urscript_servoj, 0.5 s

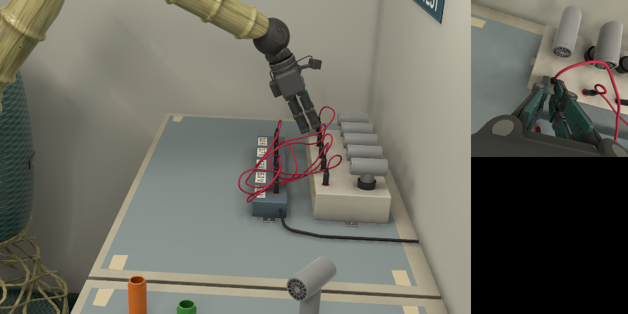R joints 148 0 18 87 -26 -39 36, 891 -70 91, 44 -2 -90, -9 -100 -2, 11. Torso joints 318. Camera 644 -1654 627, 4 93 -37, 100 -3 3
servoj([2.5824, 0.0029, 0.3113, 1.5262, -0.4597, -0.6816, 0.6266])
rq_move(231)
set_torso([0.318])

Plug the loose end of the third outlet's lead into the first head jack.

servoj([2.5726, -0.0019, 0.3075, 1.5286, -0.4571, -0.6825, 0.6276])
rq_move(255)
set_torso([0.317])
